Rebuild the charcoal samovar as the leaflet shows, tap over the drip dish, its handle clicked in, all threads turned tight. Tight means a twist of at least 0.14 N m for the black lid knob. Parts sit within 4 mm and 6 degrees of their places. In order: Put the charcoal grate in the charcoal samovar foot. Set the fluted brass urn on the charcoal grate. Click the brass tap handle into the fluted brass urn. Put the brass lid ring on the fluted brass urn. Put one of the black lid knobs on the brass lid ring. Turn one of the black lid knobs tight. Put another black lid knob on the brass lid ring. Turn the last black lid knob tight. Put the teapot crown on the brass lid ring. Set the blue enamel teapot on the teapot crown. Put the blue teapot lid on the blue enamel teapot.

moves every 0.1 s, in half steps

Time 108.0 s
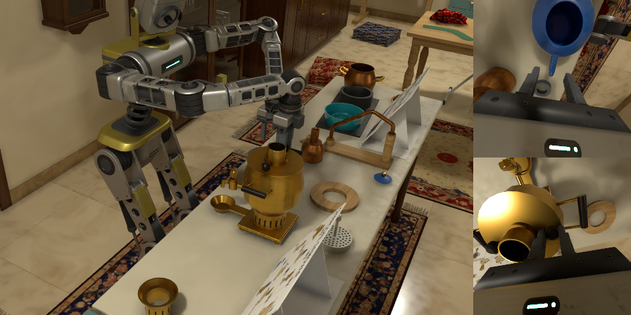C532 R549700591500600500562500578025e479654575 L547743679500600501412499547048e538657743

R500500500500608500500
R500500500500610500500
R500500500500610500500
R500500500500610500500
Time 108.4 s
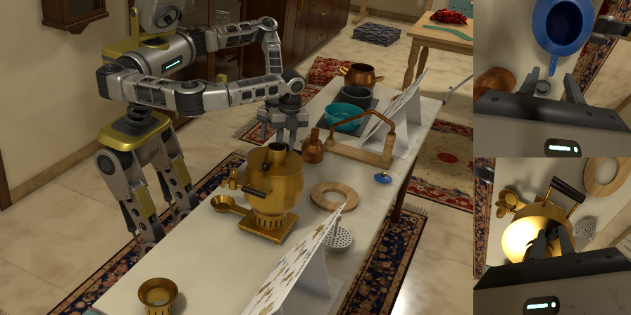C532 R549700591500600500600500509025e479654575 L547743679500600501412499547048e538657743

R500500500500610500500
R500500500500610500500
R500500500500610500500
R500500500500610500500
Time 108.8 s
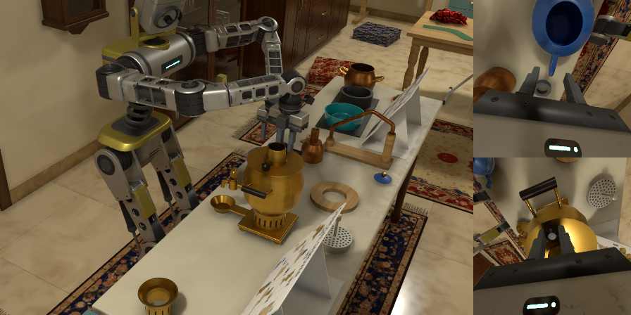C532 R549700591500600500575500434025e479654575 L547743679500600501412499547048e538657743

R500500500500610498500
R500500500500608498500
R500500500500608500500
R500500500500610500500
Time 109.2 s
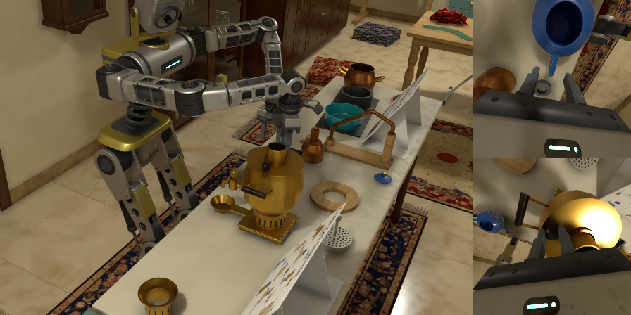C532 R549700591500600500505500400025e479653575 L547743679500600501412499547048e538657743

R500500500500610500500
R500500500500610500500
R500500500500610500500
R500500500500610500500
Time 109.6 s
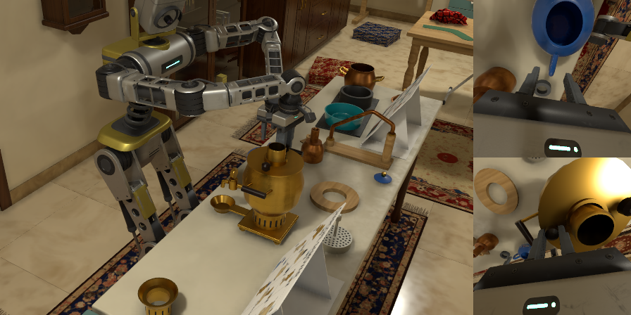C532 R549700591500600500431500428025e479653575 L547743679500600501412499547048e538657743

R500500500500610500500
R500500500500610500500
R500500500500610500500
R500500500500610500500
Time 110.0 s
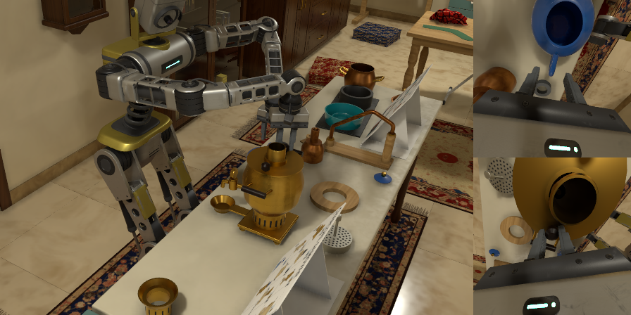C532 R549700591500600500400500501025e479653575 L547743679500600501412499547048e538657743

R500500500500610500500
R498500500500610500500
R498500500500604500500
R498500501500568500500
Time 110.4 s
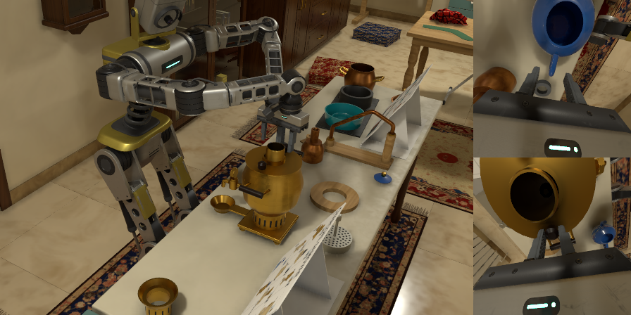C532 R549700590500600500429501571026e479653575 L547743679500600501412499547048e538657743

R498500501
R497500503502506500500
hold
hold
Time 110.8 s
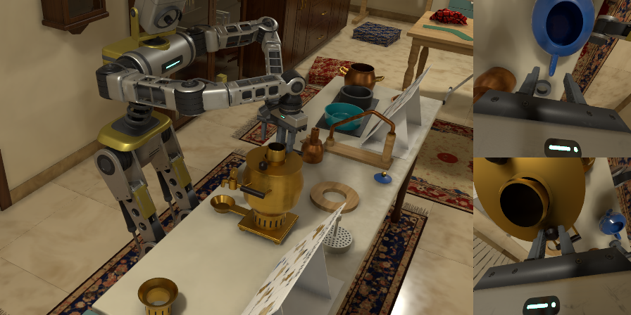C532 R549700590500600500439500579025e478653575 L547743679500600501412499547048e538657743

R498498501500486500500
R495498503500474500500
R497498503500480500500
hold
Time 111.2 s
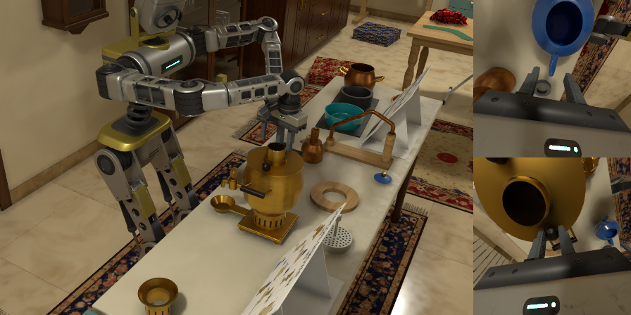C532 R548700591500600500430500572025e478653574 L547743679500600501412499547048e538657743

hold
R500498500500498500500
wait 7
R500498498500504500500
R502498499500508500500
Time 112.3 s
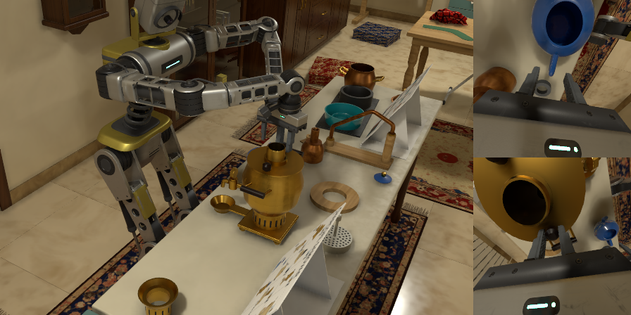C532 R548700591500600500430500571025e478653575 L547743679500600501412499547048e538657743

hold
hold
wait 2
R498498501
hold
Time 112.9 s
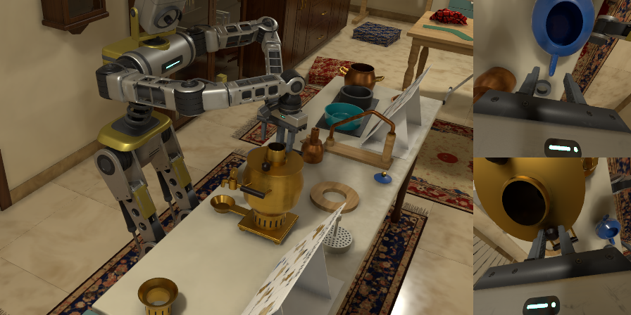C532 R548700591500600500432500573025e478653575 L547743679500600501412499547048e538657743

R498498501
hold
hold
hold
R500498500500502500510
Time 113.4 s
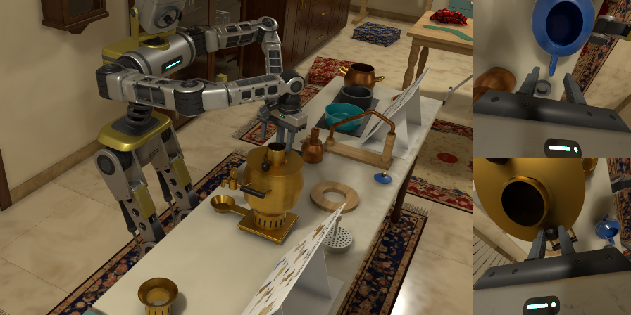C532 R548700591500600500432500573025e478653575 L547743679500600501412499547048e538657743

R500498500500502500508
hold
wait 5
R500502502
hold
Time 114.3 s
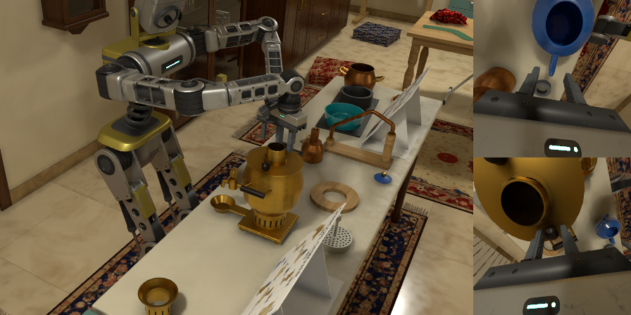C532 R548700591500600500432500574033e478653575 L547743679500600501412499547048e538657743

R500502500
hold
hold
R498476500
R495450495500498500500
